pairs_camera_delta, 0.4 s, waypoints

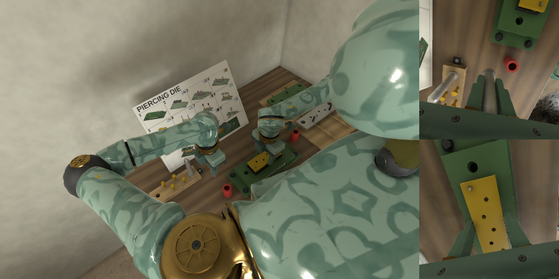R 209 64 829, 11 60 79, 56 61 -55, 48. L 10 94 748, 12 60 79, 56 61 -56, 18. Base. Camera 779, -12 -60 -79

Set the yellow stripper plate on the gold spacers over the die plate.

R: position x=+1 y=+2 z=+1 rotation rx=+0.0 ry=+0.2 rz=-0.1 grip=-10 | L: position x=+0 y=+0 z=-1 rotation rx=+0.2 ry=-0.6 rz=-0.1 grip=-17 | base forward=+0 left=+0 turn_left=+0.0
